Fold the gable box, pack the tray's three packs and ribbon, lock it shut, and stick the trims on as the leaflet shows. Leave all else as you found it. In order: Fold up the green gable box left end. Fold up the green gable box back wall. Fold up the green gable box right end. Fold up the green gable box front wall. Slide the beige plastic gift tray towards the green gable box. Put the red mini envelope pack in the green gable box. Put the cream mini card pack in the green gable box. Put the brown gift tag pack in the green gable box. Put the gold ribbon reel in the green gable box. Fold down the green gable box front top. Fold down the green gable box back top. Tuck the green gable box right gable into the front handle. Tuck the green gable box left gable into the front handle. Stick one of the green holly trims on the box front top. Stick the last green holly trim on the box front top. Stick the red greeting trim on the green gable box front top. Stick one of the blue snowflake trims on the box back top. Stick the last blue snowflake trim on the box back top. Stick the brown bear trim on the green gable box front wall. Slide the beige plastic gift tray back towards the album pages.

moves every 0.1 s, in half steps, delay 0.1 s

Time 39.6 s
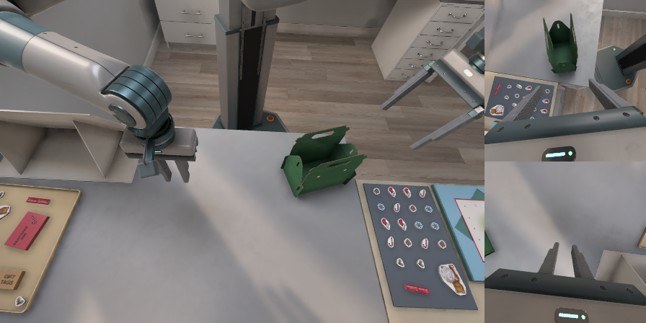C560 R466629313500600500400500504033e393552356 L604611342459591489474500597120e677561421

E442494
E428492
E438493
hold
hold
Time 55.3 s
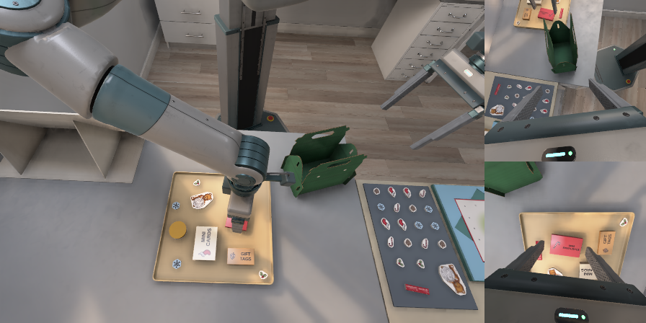C560 R506651300500600500482500402106e436539322 L604611342459591489474500597120e677561421

hold
R502514500
R504532500
R504544500
R502542502
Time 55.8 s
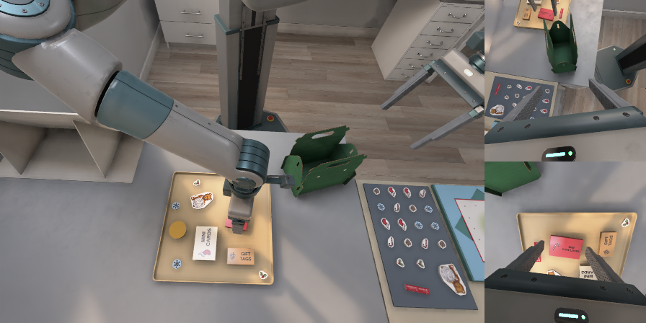C560 R506655300500600500482500402106e437540322 L604611342459591489474500597120e677561421

R500528500
hold
hold
hold
R500498502500500498480
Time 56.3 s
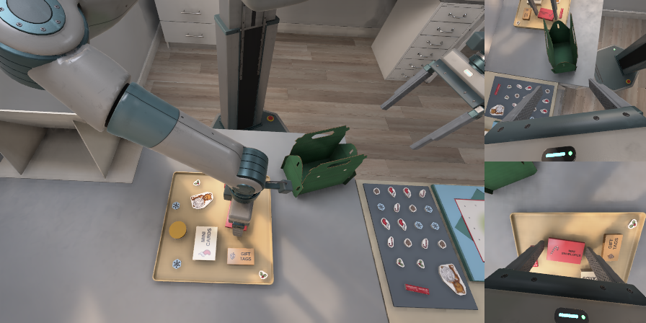C560 R506659300500600500482500402106e439544321 L604611342459591489474500597120e677561421

hold
hold
hold
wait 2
R500474504e504482498
R502448504500504500500
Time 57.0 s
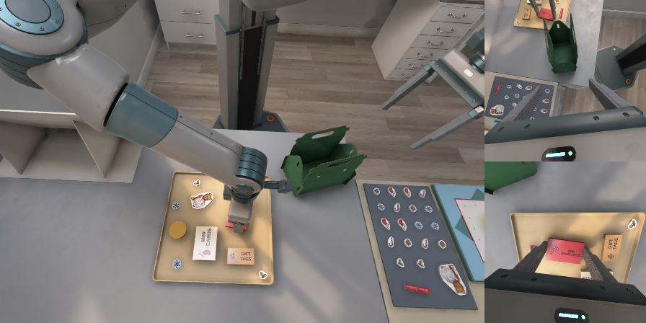C560 R506659300500600500482500402089e439544321 L604611342459591489474500597120e677561421

R511412507500514500500
R515388511500526502500
R523366516500538502500
R530352518500546502500e498428504
R536346521500550500500e508424503
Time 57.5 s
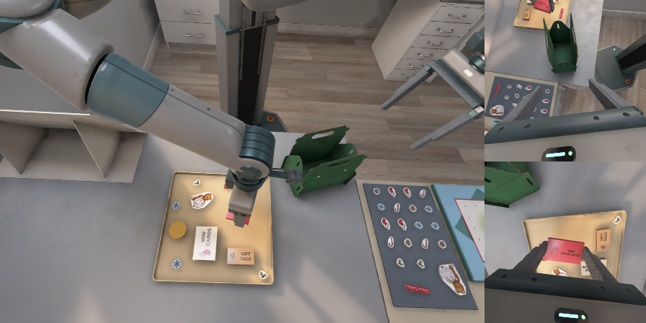C560 R508643301500600500470500405089e436535322 L604611342459591489474500597120e677561421

R544348522502554500500e514420503
R565364535502558500500
R588388547502560502500
R613426559500560502500
R630462567500558502500
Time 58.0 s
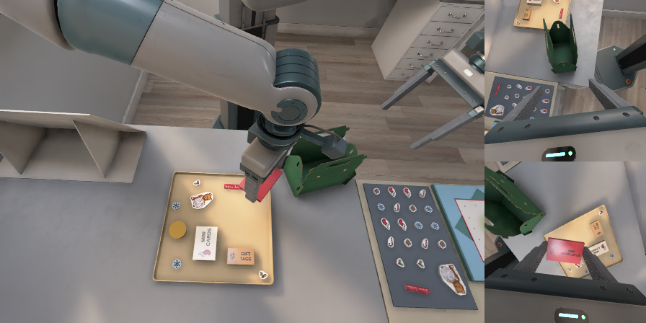C560 R519614306501600500436500423089e440519323 L604611342459591489474500597120e677561421

R639488572500554500500e638480472
R643502574500552498500e647488477
R641508572500550498500e647490485
R633510571500548498500
R614510561500542498500
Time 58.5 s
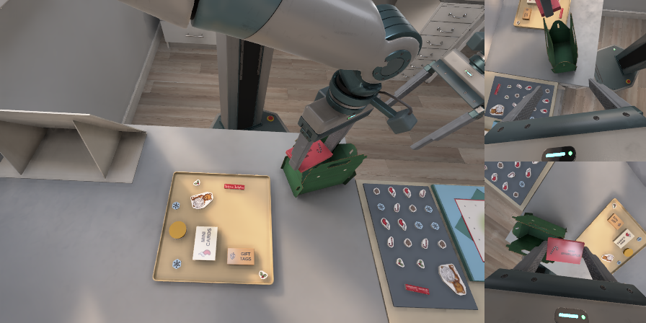C560 R547610320499600500411499454089e467514317 L604611342459591489474500597120e677561421

R588506549500532498500
R555504529500520498500
hold
R506498505
hold
